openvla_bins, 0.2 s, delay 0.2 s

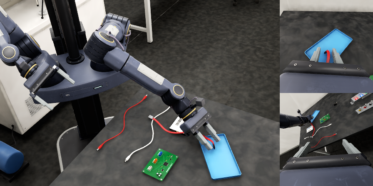R -285 4 1186, 78 62 11, -59 78 -23, 110. L 261 178 1180, 63 77 -8, -69 51 -52, 40. Camera 1745, -8 -76 -64

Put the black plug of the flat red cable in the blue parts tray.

128 128 128 128 128 128 255 120 104 115 125 131 125 92
